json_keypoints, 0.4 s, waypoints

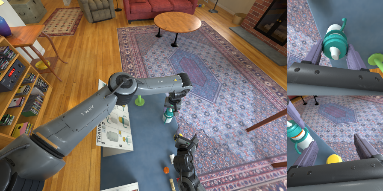R 562 -11 125, 88 20 -43, 21 -98 -1, 90. L 621 143 131, 0 0 -100, -43 90 0, 59. Head 38 54. Camera 218 46 819, 46 37 -81, 62 -78 0
{"right": {"points": [456.3, -34.3, 176.8, 550.3, 43.2, 126.0, 573.8, -64.2, 124.6]}, "left": {"points": [621.6, 143.2, 251.5, 604.7, 178.7, 131.5, 638.2, 107.6, 131.5]}, "head": [0.670, 0.937]}

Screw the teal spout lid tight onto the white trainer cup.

{"right": {"points": [448.0, 81.8, 112.0, 537.9, 171.8, 76.8, 574.5, 68.1, 76.8]}, "left": {"points": [621.4, 143.6, 251.8, 606.7, 174.5, 131.8, 636.0, 112.5, 131.8]}}
